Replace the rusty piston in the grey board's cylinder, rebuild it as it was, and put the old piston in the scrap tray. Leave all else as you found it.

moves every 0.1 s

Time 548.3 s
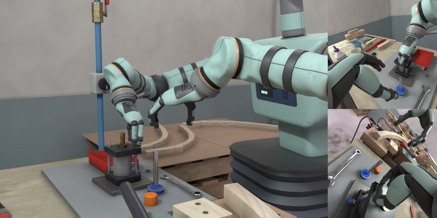C509 R480557477500600500538500408004t515525590i515547591m505536560e492528565 L503536450494582557599500511060t512497605i520425605m506424605e584512379

R501499500500494500500t500500499i500504499m500500501
Rt500498500i499508500m500500502
Ri499509501
Rt500498500i499506501
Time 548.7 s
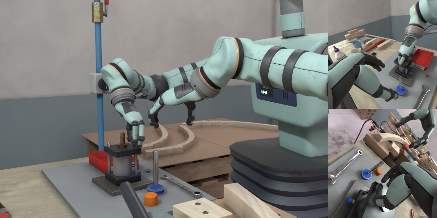C509 R480557477500600500540500408010t515523590i515555591m505536562e492528564 L503536450494582557599500511060t512497605i520425605m506424605e584512379

R501498501t500499500
hold
hold
R501498501500514500500
R500498502500529500500
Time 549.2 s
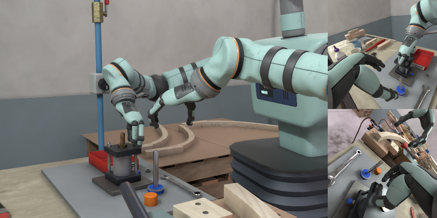C509 R480557477500600500537500407011t514523590i514556591m505536562e492528566 L503536449494582557599500511060t512497605i520425605m506424605e584512379

R500498502500538500500e501501517
R501498502500542500500
R501498502500543500500
R501499501499543500500t500503500i500497500e499497499
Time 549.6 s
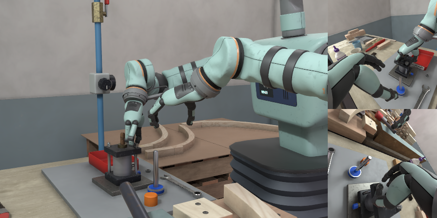C509 R480557477500600501480501402011t514523590i514556591m505536562e492526572 L503536450494582557599500511060t512497605i520425605m506424605e584512379

R501499501499540500500t500505500i500495500
R500499501500534500500
R500499501500519500500i501495500
R501499501500506500500t500497500i501495500
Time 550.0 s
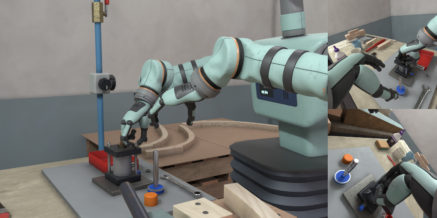C509 R480557477500600500432500427005t514526590i515552592m505536562e491525568 L503536449494582557599500511060t512497605i520425605m506424605e584512379

Ri501495500
R501499501500498500500i500495500
R501499501500488500500t500501500i500499499
R501498501500477500500t501506498i501496497m500500498
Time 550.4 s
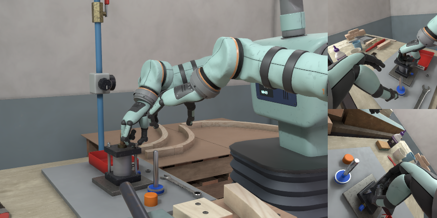C509 R480557477500600500437500423006t514524590i515548592m505536562e491525569 L502536449494582557599500511060t512497605i520425605m506424605e584512379

R501498501500468500500t501509496i502493495m500500497
R501499501499464500500t501509496
R501499501499466500500i501491496m500500497e502507500
R501498500500472500500t501509497m500500497
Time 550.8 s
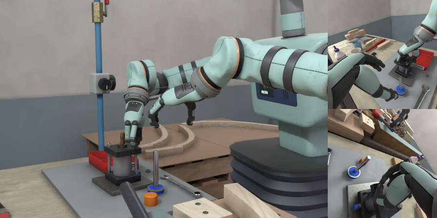C509 R480557477500600500481500402004t515526590i516548591m505536559e492527572 L503536450494582557599500511060t512497605i520425605m506424605e584512379

R500497500500483500500
R500496501m500500497
R500494501
R500492501t500510495m500500498
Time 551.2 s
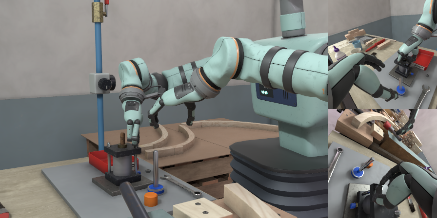C509 R480556477500600500496500400003t516526591i516546592m505537556e492527571 L503536449494582557599500511060t512497605i520425605m506424605e584512379

R501491501t500512494i502491495m500500498
R501490501
R501494501t500506498i500495498m500501498
Rt499499503i498502503m500500508
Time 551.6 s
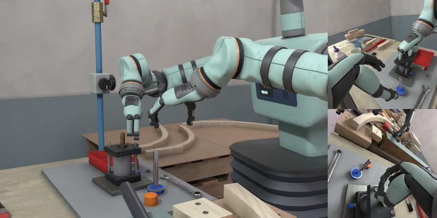C509 R480553477500600500496500400000t515533588i518541589m505537553e491525571 L503536450494582557599500511060t512497605i520425605m506424605e584512379

Rt500502502i498501502m500500509
Rt500503502
Rt500501500i499502500
Rt500494500i499509501
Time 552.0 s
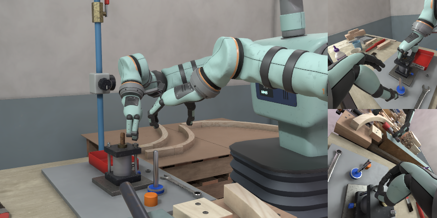C509 R480553477500600500496500400000t515533591i516543591m505537562e491525571 L503536450494582557599500511060t512497605i520425605m506424605e584512379

Rt500490500i499513500
hold
Ri499506500
Rt500498500
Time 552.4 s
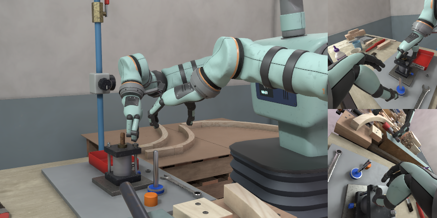C509 R480553477500600500496500400010t515524591i515556592m505537562e491525571 L503536449494582557599500511060t512497605i520425605m506424605e584512379

hold
R501501501
R501504501
R501506501
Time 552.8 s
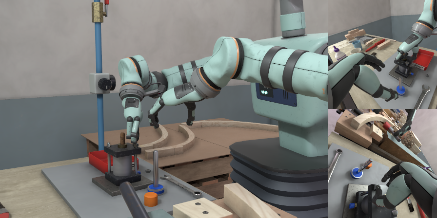C509 R480555477500600500496500400010t515523591i515556592m505537562e491526571 L503536449494582557599500511060t512497605i520425605m506424605e584512379

R501507501
R501505501
hold
hold
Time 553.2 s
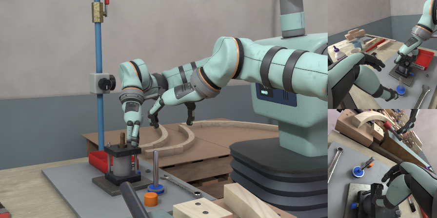C509 R480557477500600500496500400010t514523591i515556592m505537562e492527571 L503536449494582557599500511060t512497605i520425605m506424605e584512379

R500498501500504500500t500502500i500499500
R500498500500508500500t500505500i500495500
R500498500499506500500
Rt500500499i501495500
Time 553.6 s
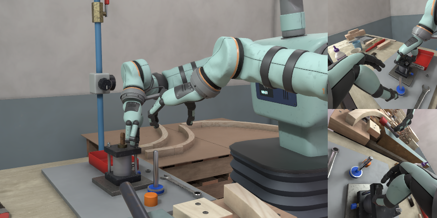C509 R480557477500600500488500401007t514525592i515552592m505537562e492527571 L503536450494582557599500511060t512497605i520425605m506424605e584512379

Rt500499499i501495500
Ri501495500
Ri500495500
R501499500500499500500i500495500
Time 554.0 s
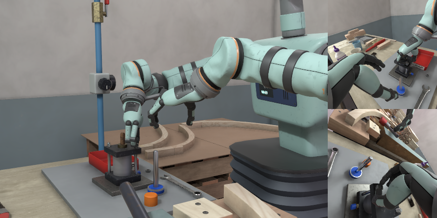C509 R480557476500600500489499401006t514523591i515547592m505537562e492527571 L503536449494582557599500511060t512497605i520425605m506424605e584512379

R501499501500487500500t500501499i500499499
R501498501500472500500t501505498i501497497m500500499
R501499500500462500500t501509496i502494495m500500497
R502499500500458500500t501510496i502491494
